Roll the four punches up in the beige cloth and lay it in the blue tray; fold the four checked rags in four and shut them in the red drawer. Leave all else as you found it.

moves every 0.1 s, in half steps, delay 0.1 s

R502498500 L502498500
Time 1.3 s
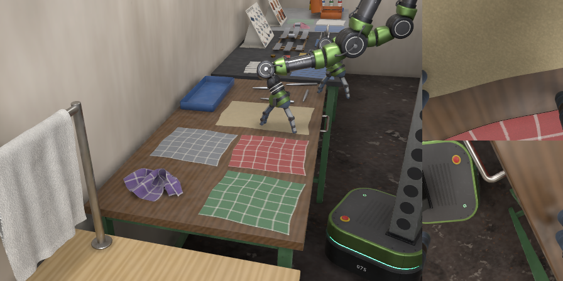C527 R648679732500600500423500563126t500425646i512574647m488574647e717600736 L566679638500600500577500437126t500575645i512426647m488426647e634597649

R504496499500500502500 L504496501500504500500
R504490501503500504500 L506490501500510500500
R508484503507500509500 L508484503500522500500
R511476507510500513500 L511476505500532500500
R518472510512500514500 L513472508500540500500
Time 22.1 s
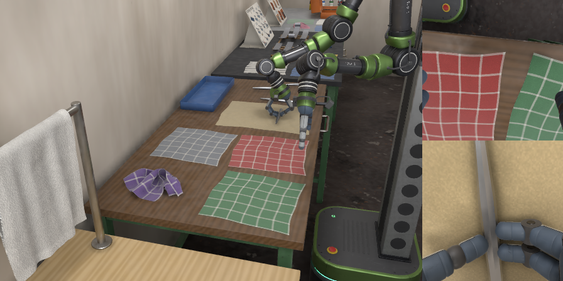C527 R572685676500600500404500528007t500488628i512511630m488511630e632592693 L573651556500600500473500404126t500575645i512426647m488426647e661600598

R502500499t500504499i500495497m500495497
R502502499t500501500i500498499m500498499
Rt500499500i500501500m500501500
Rt500498499i500502500m500502500
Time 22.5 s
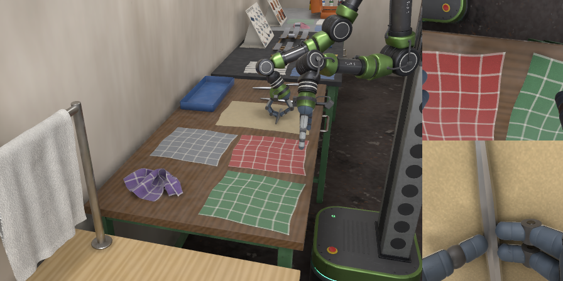C527 R572685676500600500404500529007t500487629i512511630m488511630e632592693 L573651556500600500473500404126t500575645i512426647m488426647e661600598

Rt500497499i500504500m500504500
Rt500496500i500505500m500505500
Rt500492501i500509500m500509500
hold
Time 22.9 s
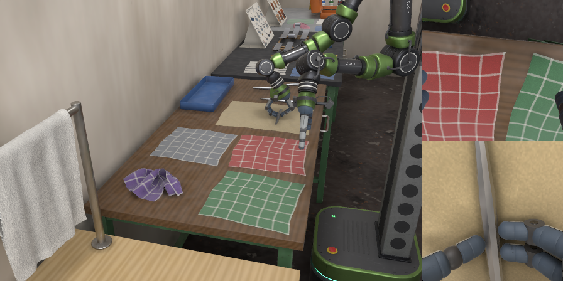C527 R572685676500600500404500528013t500484628i512514631m488515631e632592693 L573651556500600500473500404126t500575645i512426647m488426647e661600598

hold
R502498501
hold
hold
hold
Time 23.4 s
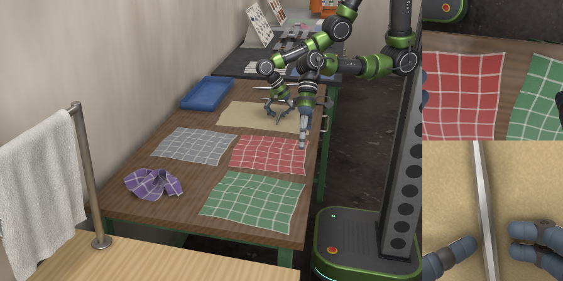C527 R572685676500600500404500528027t500477629i512522631m488522631e632592693 L573651556500600500473500404126t500575645i512426647m488426647e661600598

hold
R502490501501498502500
R502480501502496506500
R504468501503492510500
R504460501503490512500
R506464507505480511500
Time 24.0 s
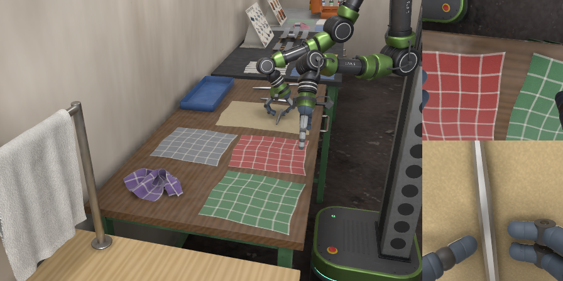C527 R571683676498600501404498527027t500477629i512522631m488522631e634593693 L573651556500600500473500404126t500575645i512426647m488426647e661600598

R504472513507470510500
R505482524508462508500
R506486536508456508500
R507488548508454506500
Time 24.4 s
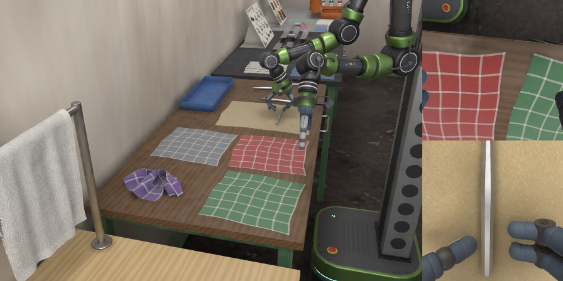C527 R572678677492600503401492514027t500477629i512522631m488522631e640595693 L574651556500600500473500404126t500575645i512426647m488426647e661600598

R509490560510452507500
R511492568510452507500
R512492573510452507500
R513494575510454506500
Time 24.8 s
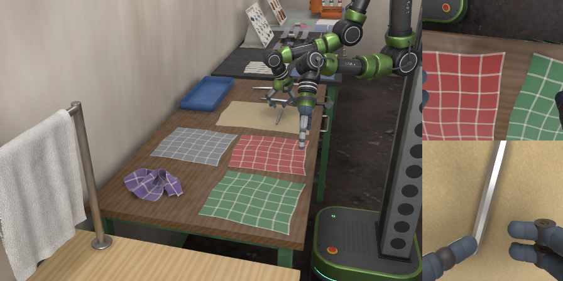C527 R572677685487599505401488489027t500477629i512522631m488522631e645597695 L573651556500600500473500404126t500575645i512426647m488426647e661600598

R511494576510454506500
R512496573510454506500
R511496570510452506500
R512498563506452500500
